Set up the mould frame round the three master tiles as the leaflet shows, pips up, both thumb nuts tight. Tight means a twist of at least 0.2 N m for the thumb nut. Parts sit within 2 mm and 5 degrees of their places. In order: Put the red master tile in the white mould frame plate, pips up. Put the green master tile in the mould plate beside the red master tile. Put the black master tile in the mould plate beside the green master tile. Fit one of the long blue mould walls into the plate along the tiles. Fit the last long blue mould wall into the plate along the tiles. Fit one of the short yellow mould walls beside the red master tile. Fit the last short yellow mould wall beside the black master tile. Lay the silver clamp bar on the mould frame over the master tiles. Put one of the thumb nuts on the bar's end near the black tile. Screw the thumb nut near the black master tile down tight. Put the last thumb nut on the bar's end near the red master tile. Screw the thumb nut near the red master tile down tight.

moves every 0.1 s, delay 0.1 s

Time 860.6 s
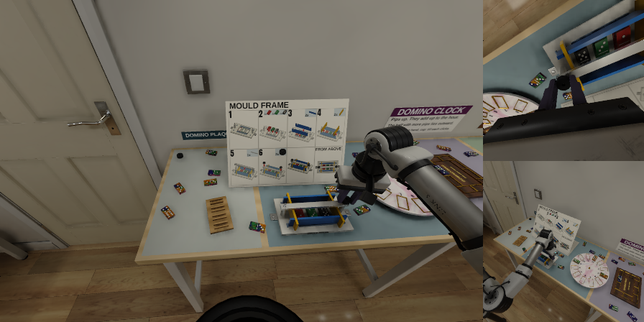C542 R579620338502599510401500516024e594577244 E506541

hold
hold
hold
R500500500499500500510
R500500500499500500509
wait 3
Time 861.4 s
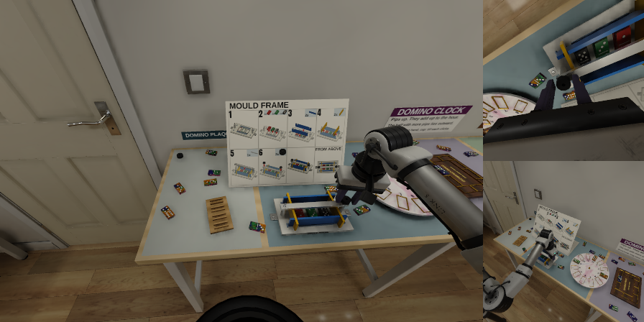C542 R579620338502600510401501516034e594577245 E506541

R500500500498500501500
R500500500496500501500
R500500501494500501500
R500499501494500501500
R500499500495500501500
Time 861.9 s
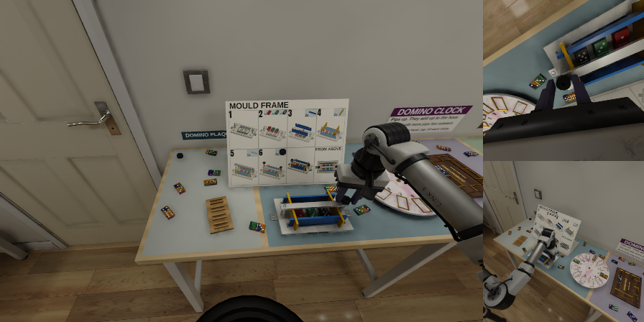C542 R579620338501600502401500516033e593575249 E506541

hold
R500500500499500500500
hold
R500500500500500500485
hold
hold
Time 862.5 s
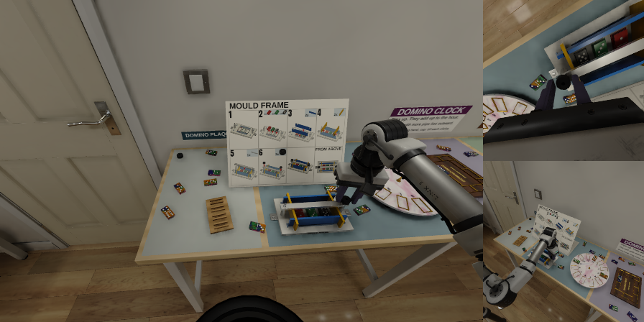C542 R579620338500600500401500516033e593575250 E506541

hold
hold
hold
R500501500500500500493
R500501500500500500504
R500502500
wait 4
R500502500500511500500
R500502500500523500500
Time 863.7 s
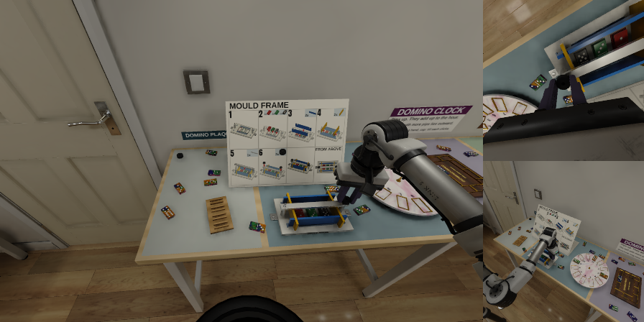C542 R579620338500600500402500518024e593575250 E506541

R500502500500537500500
R500502500500548500500
R500502500500554500500
R499502500500555500500
R499502501500555500500
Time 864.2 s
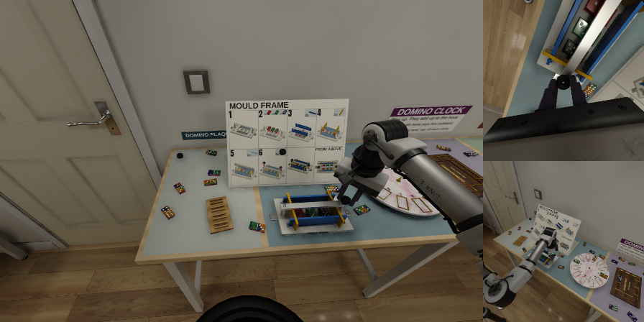C542 R579620338500600500442500582024e593572250 E506541

R499502501500554500500e500499500
R499502501500554500500
R499502501500555500500
R499502502501555500500
R499502502501555500500
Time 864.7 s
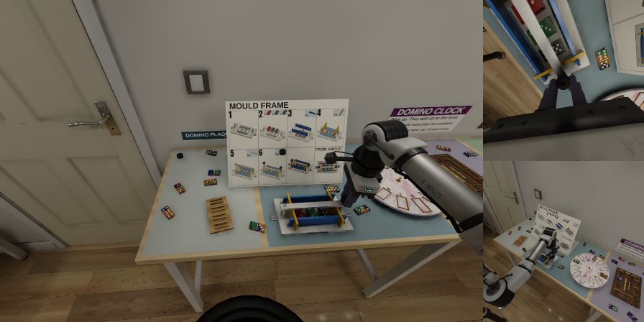C542 R580620337500600499536501593024e593570249 E506541

R499502502501555501500
R499502502501555500500
R499502503501554500500
R499502503501554500500
R499502503501555500500
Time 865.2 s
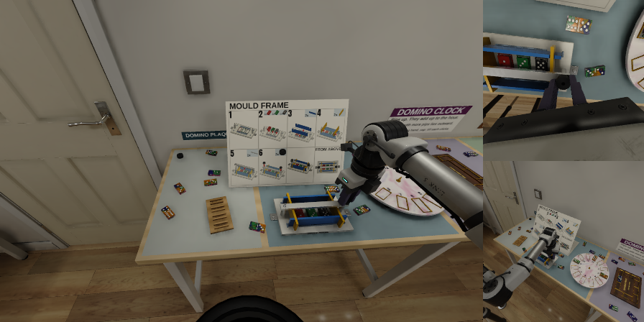C542 R579620337500600499595500531024e592566249 E506541

R500502503501555500500
R500502503501555500500
R500502503501555500500
R500502503501555500500
R501502503501555500500
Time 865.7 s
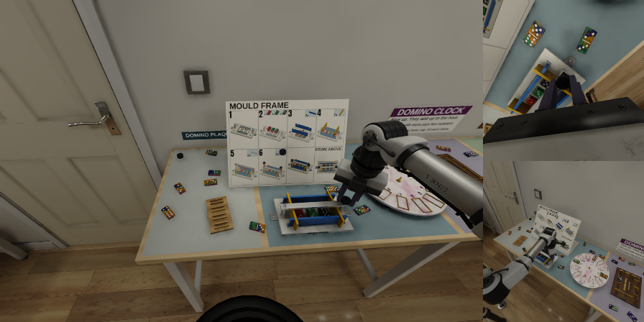C542 R579620337500600499578500437024e591561249 E506541

R501502503501555499500
R501502503501555499500
R501502503501554500500
R501502502501554500500e497491501
R501502502501555500500
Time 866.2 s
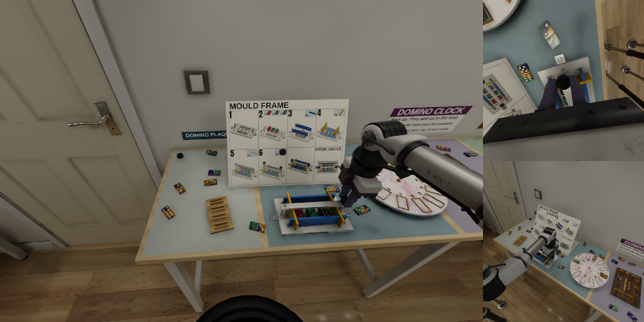C542 R579620337500600500481500402024e589553249 E506541

R501502502500554500500
R501502502500546500500
R501502502501536500500
R501502501501521500500
hold
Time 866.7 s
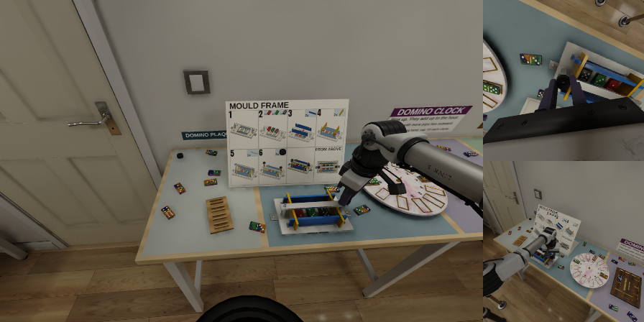C542 R579620338500600499418500442024e587548249 E506541

hold
hold
R500502501500499499510
R500502501500497499509
R500502501501492500500
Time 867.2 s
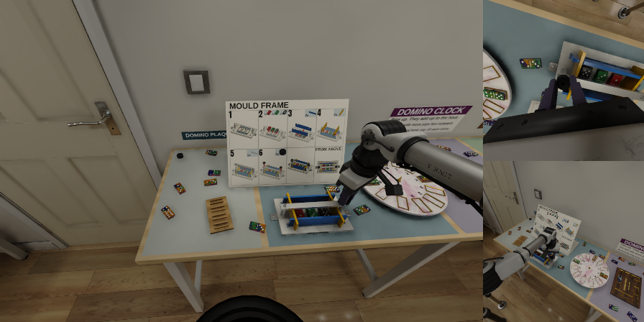C542 R579620338500600499416500446024e587547250 E506541

R501502501501484500500
R501502501501469500500
R500500501500455500500
R500500500500449499500
R500500500500447499500
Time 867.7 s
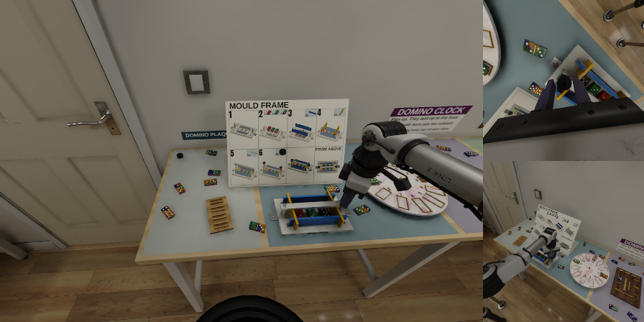C542 R579620338500600500453500411033e588551249 E506541

R500500500500447500500e505516499
R500500500500447500500
R500500500500447500500
R500500500500447499500
R500500500500447499500
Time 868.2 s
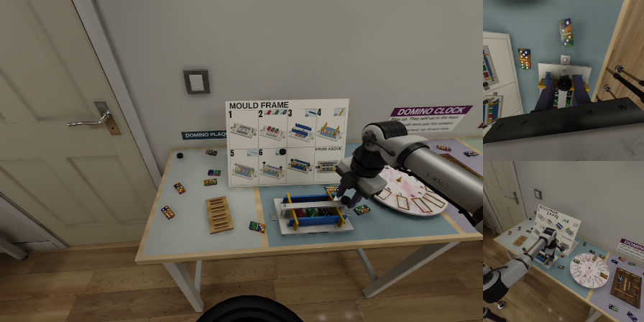C542 R579620338500600500547500412033e591558248 E506541

R500501500500447500500
R500500500500447500500
R500500500500447500500
R500500500500447499500
R500500500500447499500
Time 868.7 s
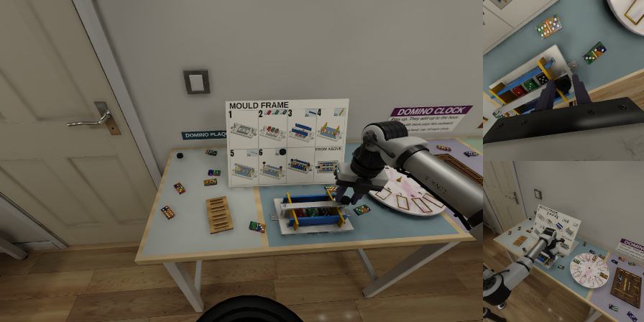C542 R579620338500600500600500498033e592564249 E506541

R499500500499446500500
R500500500499446500500
R500501500500447500500
R500501500500447500500e502512500
R500500500500447500500
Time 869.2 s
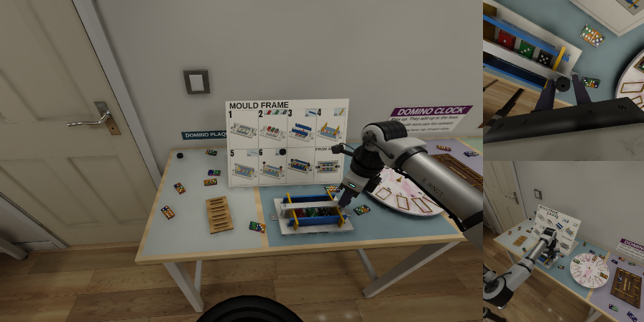C542 R579621338500600500565500576033e593567249 E506541

R500500500500447500500
R500500500500447499500
R500500499500447499500
R500500500500447500500
R501500500500447500500
